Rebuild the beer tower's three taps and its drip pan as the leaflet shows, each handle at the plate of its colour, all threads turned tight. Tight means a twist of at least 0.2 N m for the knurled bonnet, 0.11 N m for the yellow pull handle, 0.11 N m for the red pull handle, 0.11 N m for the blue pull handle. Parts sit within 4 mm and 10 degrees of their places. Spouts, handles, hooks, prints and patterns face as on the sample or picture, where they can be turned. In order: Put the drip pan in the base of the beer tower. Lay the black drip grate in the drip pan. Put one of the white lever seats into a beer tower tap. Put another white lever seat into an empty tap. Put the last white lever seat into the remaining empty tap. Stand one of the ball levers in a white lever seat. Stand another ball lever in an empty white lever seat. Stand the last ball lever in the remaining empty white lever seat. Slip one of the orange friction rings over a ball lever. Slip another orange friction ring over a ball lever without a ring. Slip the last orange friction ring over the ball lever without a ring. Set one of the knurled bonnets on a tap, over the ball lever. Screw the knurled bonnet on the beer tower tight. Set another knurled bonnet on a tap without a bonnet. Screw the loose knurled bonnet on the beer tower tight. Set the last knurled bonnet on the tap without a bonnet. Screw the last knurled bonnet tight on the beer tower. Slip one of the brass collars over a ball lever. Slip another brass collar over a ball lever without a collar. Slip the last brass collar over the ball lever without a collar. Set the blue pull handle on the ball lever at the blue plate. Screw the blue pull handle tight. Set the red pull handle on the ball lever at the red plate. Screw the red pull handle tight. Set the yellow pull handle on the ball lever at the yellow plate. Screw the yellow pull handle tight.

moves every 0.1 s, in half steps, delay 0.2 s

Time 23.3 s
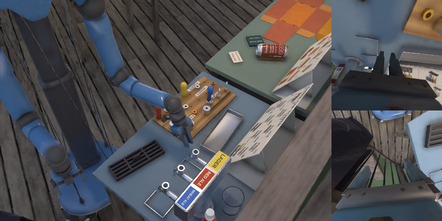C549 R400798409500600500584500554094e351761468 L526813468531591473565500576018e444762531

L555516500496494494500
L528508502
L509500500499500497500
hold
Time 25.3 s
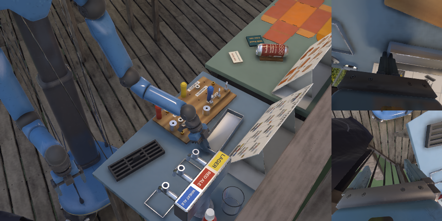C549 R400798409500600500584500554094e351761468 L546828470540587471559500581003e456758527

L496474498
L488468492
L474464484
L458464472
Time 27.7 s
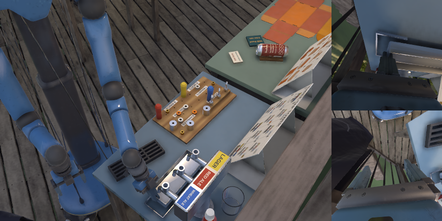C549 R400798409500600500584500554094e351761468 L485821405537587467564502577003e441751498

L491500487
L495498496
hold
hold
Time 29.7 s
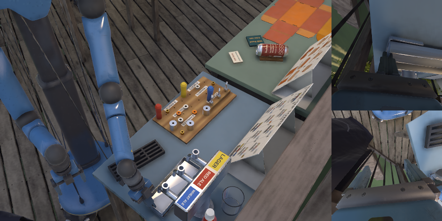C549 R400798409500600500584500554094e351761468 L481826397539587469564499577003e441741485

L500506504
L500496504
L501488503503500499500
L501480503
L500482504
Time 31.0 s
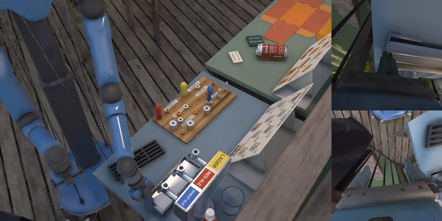C549 R401798409500600500584500554094e351761468 L482823397538587468564500577003e441744488

hold
L501496503
hold
L498498504504500495500
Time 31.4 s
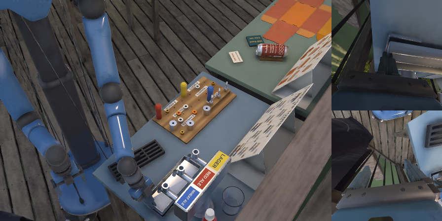C549 R400798409500600500584500554094e351761468 L482823397538587468564500577003e441744489

L498502505505500494500
L498504505505500494500
L498506504507500494500
L498506499
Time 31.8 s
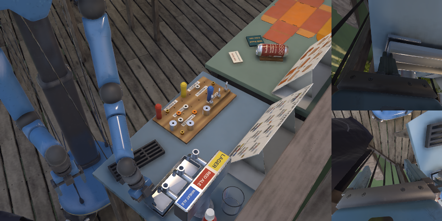C549 R401798409500600500584500554094e351761468 L482824398539587469564498577003e441744488

L496508498
L496508500
L497504501501500498500
L499500502498500499500
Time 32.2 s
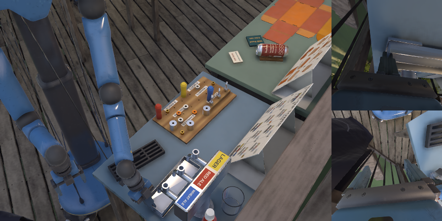C549 R400798409500600500584500554094e351761468 L481826397540587470564496576003e441742485

L500500504
L500502504
L500502504500500500500
hold
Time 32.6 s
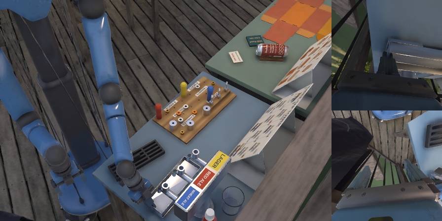C549 R400798409500600500584500554094e351761468 L481827397540586470564497576003e441742485

hold
hold
L501498503500500500510
hold
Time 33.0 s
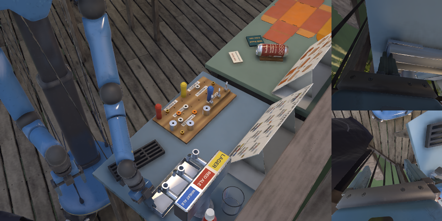C549 R401798409500600500584500554094e351762468 L481828397539587468565499576003e441742486

hold
hold
hold
hold
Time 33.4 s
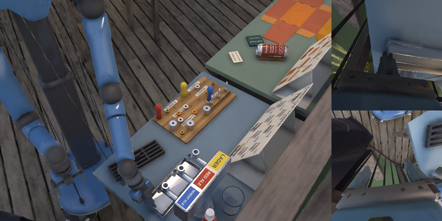C549 R400798409500600500584500554094e351761468 L482828398538587468565500576003e441743487

L499490502
L499472502
L496460509
L492454523498502499500
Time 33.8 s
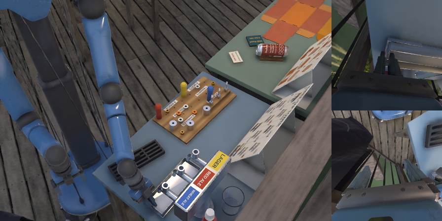C549 R400798409500600500584500554094e351761468 L482826398539587468565499576013e441743487

L485460548497504497500
L477468575495508496500
L472478593495512496540
L472488597494514493540
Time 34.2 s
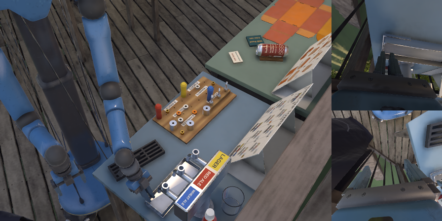C549 R400798409500600500584500554094e351761468 L479817405539586466566499575013e438752499

L474494598493516492540
L471498599492518494540
L469500598492516494527
L467504597492514494500
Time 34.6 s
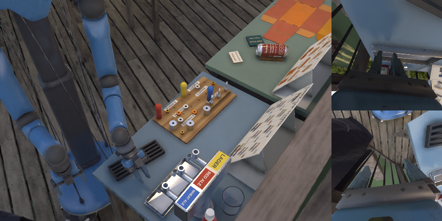C549 R400798409500600500584500554094e351761468 L474814424539582459573499568027e432762525

L466504595492514494500
L465504594494512495500
L468504580
L477504560498502499500
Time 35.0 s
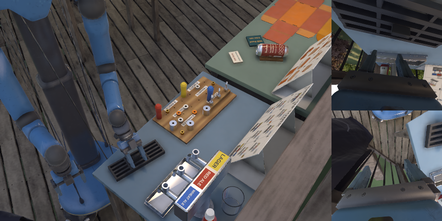C549 R400798409500600500584500554094e351761468 L466814445537578449581500559054e425764552

L487504534
L494502513
hold
hold
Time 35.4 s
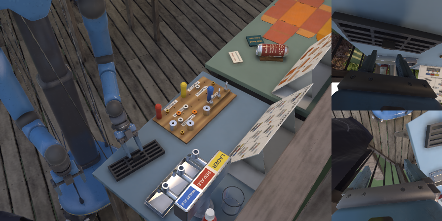C549 R400798409500600500584500554094e351761468 L461815459536576447583500556054e421761567

hold
L501526498
L503550497
L503544497
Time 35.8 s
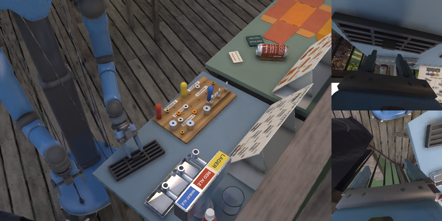C549 R400798409500600500584500554094e351761468 L461815459536577447583500556054e421761567

L501528498
L498514499
hold
hold
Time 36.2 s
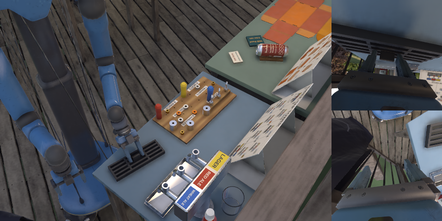C549 R400798409500600500584500554094e351761468 L462824458536577447583500556054e422762565

L499500502500500500460
L500500500500500500460
L500500500500500500460
L500500500500500500460
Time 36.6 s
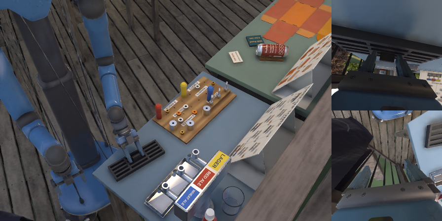C549 R400798409500600500584500554094e351761468 L461825458536577447582500557054e422762565

L500500500500500500461
hold
L502498501
L502486501
L503472499
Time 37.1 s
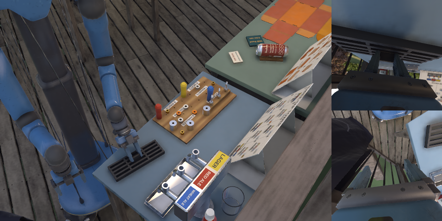C549 R400798409500600500584500554094e351761468 L461825458536577447582500557038e422762565

L510464492
L525458483500498500500
L545458468500494500500
L560464455501492498500
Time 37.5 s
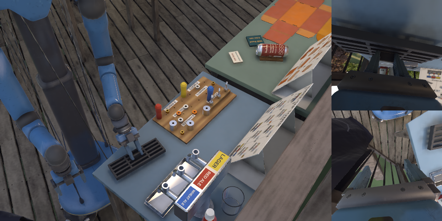C549 R400798409500600500584500554094e351761468 L462820457536577447583500556038e422762565

L568474447500490500500
L572482442500486500500
L573486441500482500500
L571492440500482500500
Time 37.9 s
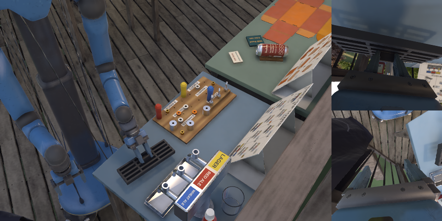C549 R400798409500600500584500554094e351761468 L477812447540577450578500562038e424764553

L571498440501482498500
L570502442501482498500
L564504445498486499500
L557508451498490499500
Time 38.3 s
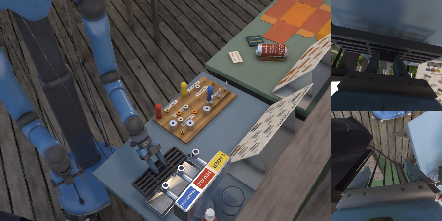C549 R400798409500600500584500554094e351761468 L493811433547577456569500572038e431764534

L545508463500494500500
L528504477
L511502490
hold
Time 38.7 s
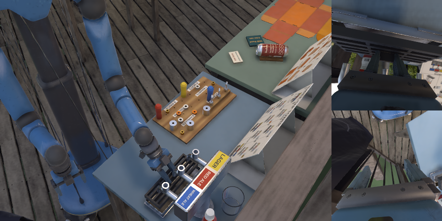C549 R400798409500600500584500554094e351761468 L504813424549577459564500577038e439760520

hold
hold
hold
hold
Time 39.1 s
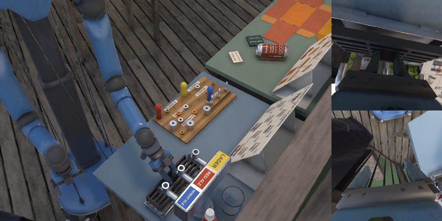C549 R400798409500600500584500554094e351761468 L505813423549577459564500577038e440760518

L499508502
L498516504500502500500
L498516504
L499512502
L498514499
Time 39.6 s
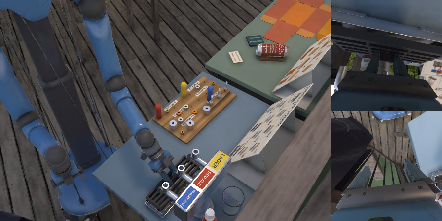C549 R400798409500600500584500554094e351761468 L505815423549577459564500577038e440760518

L498514499
L499514502
hold
L499516502
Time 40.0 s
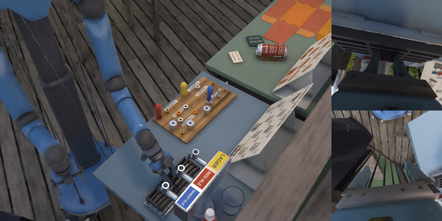C549 R400798409500600500584500554094e351761468 L505817423549577458565500576038e441759518

hold
L499512502
L499504502
L500492500
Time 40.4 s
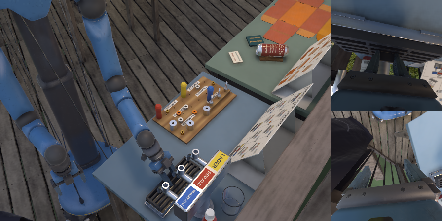C549 R400798409500600500584500554094e351761468 L505817423549577458565500576038e441759517

L500480500501498498500
L501474498
L500482500
hold
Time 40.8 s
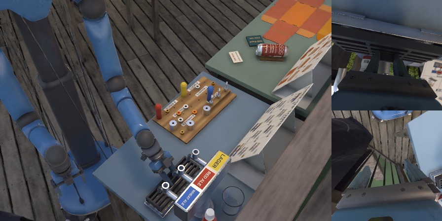C549 R400798409500600500584500554094e351762468 L505815423549577459564500576038e440760518

hold
hold
hold
hold
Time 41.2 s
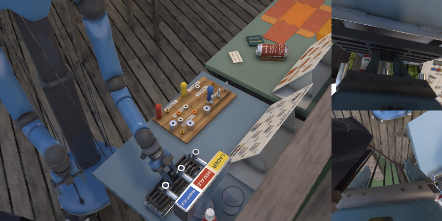C549 R400798409500600500584500554094e351761468 L505813423550577459564499577038e440760518

L502510501498498499500
L504522502496498498500
L502520501
L500514500
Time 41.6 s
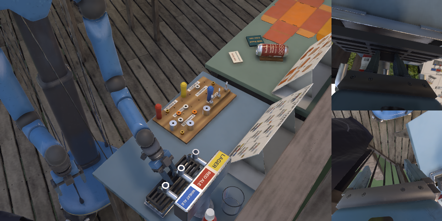C549 R400798409500600500584500554094e351761468 L505814423550576459564500577038e440760518

L500512500
L500514500
hold
hold
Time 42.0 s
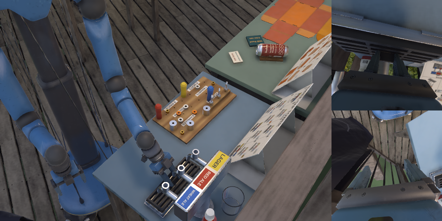C549 R400798409500600500584500554094e351761468 L506818423550576458564500577038e440760517

hold
hold
L500514500
L500526500
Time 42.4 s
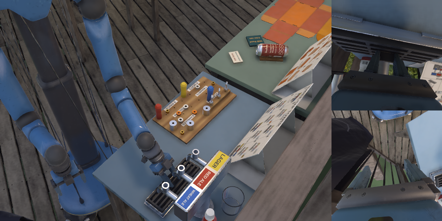C549 R400798409500600500584500554094e351761468 L506819423550576458564500577038e441759517

L500522500
L500512500500500500511
hold
hold
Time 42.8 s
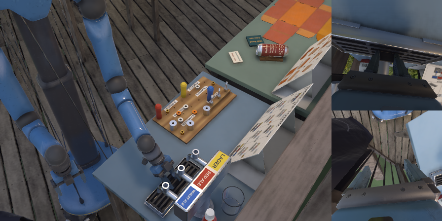C549 R400798409500600500584500554094e351761468 L506823422550576458564500577038e441759516

hold
hold
hold
L499500502
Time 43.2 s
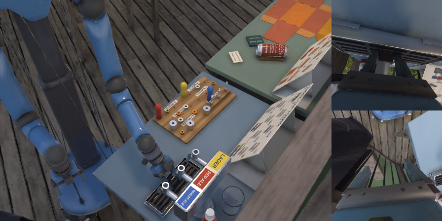C549 R400798409500600500584500554094e351761468 L506824423550576458564500577049e441759516

L499486502
L499470502
L501460513502500501500
L503458532505500504500
L509464563507500510500
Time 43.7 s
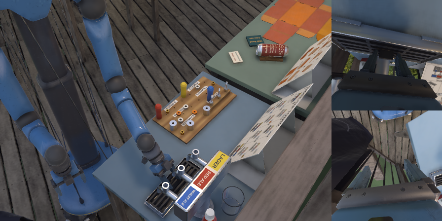C549 R400798409500600500584500554094e351761468 L506821423550576458564500577049e441759517

L514474592509502513488
L515482608514502517500
L514486610518502519500
L514490611521502522500
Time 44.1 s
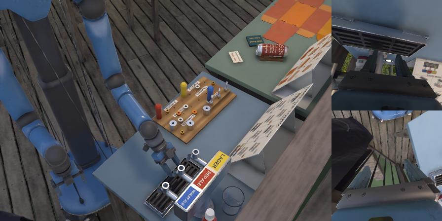C549 R400798409500600500584500554094e351761468 L507813436545581462564500577049e438762526

L510494614523502526500
L510496614524500529500
L511500617524500529500
L511504617525502527500
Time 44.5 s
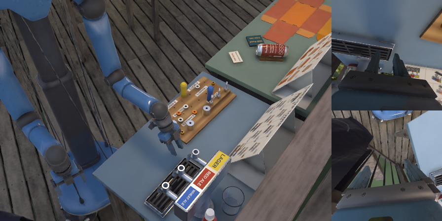C549 R400798409500600500584500554094e351761468 L510810460530592474565500576037e437763533

L509508616522502523500
L509512616520500520500
L509518616517500516500
L509522612514500513500
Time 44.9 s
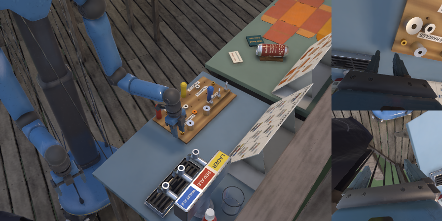C549 R400798409500600500584500554094e351761468 L512811486511599490566501575037e440763536

L509526603509500509500
L508524576506500505500
L506518546
L504510521
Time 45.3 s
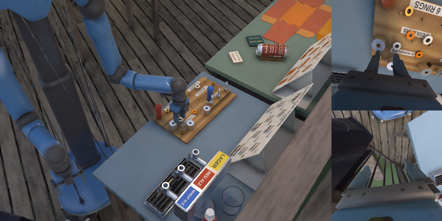C549 R400798409500600500584500554094e351761468 L514815507501600498566500575037e439764539

hold
hold
L500500500
L500504500
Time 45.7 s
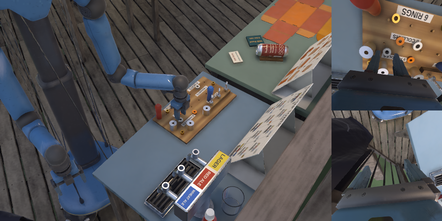C549 R400798409500600500584500554094e351761468 L515818516500600500567500575037e439764540

L502524501
L504544502
L502540501
L500526500
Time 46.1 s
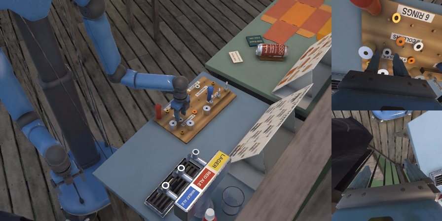C549 R400798409500600500584500554094e351761468 L515820516500600500567500575037e439764540

hold
hold
L500500500498500499486
hold
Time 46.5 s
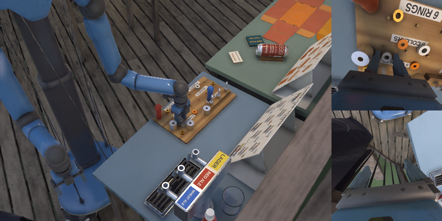C549 R400798409500600500584500554094e351761468 L515827516500600500566500575037e439764540

L499500502500500500500
hold
hold
hold
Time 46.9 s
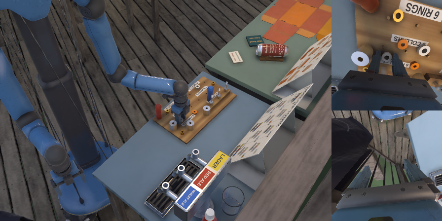C549 R400798409500600500584500554094e351761468 L515827516500600500566500575026e439764540

L500496500500500500497
L500480500
L500460496
L497442483
L493432466
